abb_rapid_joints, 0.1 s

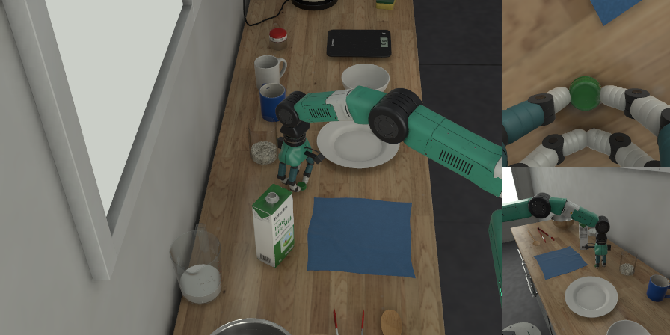R joints 31 72 44 0 64 -91, 635 -340 15, 0 1 -100, 50 86 1, 21, tips 18 -19 146, 18 18 146, -18 6 142, -18 -6 141. Torso joints 901. Camera 500 1141 1404, 13 -74 -67, -99 -11 -6
MoveAbsJ [30.7,71.9,44.1,0.5,63.9,-90.7], vmax, fine, tool0;
g_MoveTo 21.3;
Set_thumb [18.0,-19.0,146.2];
Set_index [18.4,18.3,145.8];
Set_middle [-18.4,6.0,141.6];
Set_ring [-18.4,-6.1,141.5];
Set_torso [900.7];

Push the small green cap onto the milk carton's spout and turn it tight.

g_MoveTo 6.8;
Set_thumb [18.0,-4.3,140.9];
Set_index [18.4,0.4,138.9];
Set_middle [-18.4,-1.3,138.8];
Set_ring [-18.4,1.2,138.7];
